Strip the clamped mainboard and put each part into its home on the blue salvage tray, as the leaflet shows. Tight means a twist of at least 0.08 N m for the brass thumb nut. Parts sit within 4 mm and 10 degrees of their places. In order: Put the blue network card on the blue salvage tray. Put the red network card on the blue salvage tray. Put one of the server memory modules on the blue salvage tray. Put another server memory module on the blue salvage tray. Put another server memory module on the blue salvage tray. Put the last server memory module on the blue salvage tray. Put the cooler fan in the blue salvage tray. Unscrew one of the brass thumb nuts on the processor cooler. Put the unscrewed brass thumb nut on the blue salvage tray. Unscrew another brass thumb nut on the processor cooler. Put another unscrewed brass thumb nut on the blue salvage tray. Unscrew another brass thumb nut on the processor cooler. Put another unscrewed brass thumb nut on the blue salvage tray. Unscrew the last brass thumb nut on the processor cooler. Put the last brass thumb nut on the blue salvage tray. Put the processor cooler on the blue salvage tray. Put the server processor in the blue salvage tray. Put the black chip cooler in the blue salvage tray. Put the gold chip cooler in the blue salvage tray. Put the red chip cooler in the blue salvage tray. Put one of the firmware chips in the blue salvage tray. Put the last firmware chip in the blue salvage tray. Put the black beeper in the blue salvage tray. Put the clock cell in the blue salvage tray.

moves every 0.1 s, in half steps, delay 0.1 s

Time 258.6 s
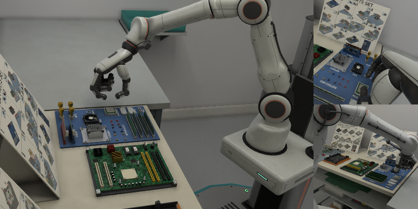C530 R477679570511595471405502470016t524540655i524593657m509562605r486557594l470555584e590579571

Rt500460521i504541520m497539562
Rt499455515i505545511m498575563
Rt498463503i507526502m501571538
Rt497481498i507512498m503550510
Ri505504499m503521500
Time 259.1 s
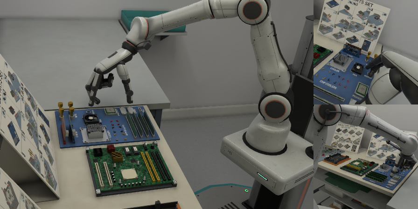C530 R477679570511595471405502470124t523492677i529645678m506628678r486557594l470555584e590579571

hold
R502496498500502500500t500503501i501501499m500497500
R503490483502512500500t500508502i500492501m500489500
R503484465504522501500t500513502i500487501m500489500
R502488453507528503500t500513501i500489500m500489500
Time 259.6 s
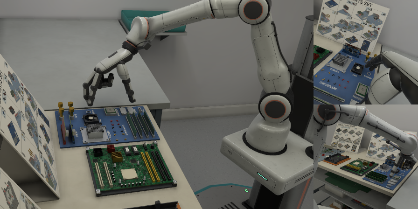C530 R477678569510595471404502474134t521487676i534643678m509643678r486557594l470555584e592578570

R503494448509532502500t500510499i500491499m500488499
R503498446508534500500t500508499i500491499m500488500
R501498449508534500500t500509500i500489500m500488500
R500498453506530501500t500512500i500487500m500488500
R501496457506526501500t500511500i500487500m500488500
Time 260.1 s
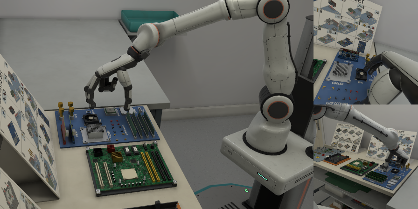C530 R477677556502597476400503504098t521505677i533625678m509624678r486557594l470555584e603573562

R502498461506524501500t500510500i500488500m500488500
R500498461506522501500t500510500i500488500m500488500
R500498461504522499500t500510500i500488500m500488500
R500498461504524499500t500510500i500488500m500488500
R501498457506528499500t500510500i500490500m500490500
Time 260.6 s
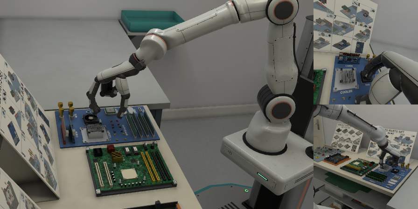C530 R476677546497598481404502527062t521522677i533605678m509605678r486557594l470555584e606572557

R500498453506530499500t500510500i500495500m500495500
R498498451505532497500t500510500i500497500m500497500
R498500449507532496500t500500499r500500499
R499500447507532496500t500501500r499500500
R499500447505534497500t500501500
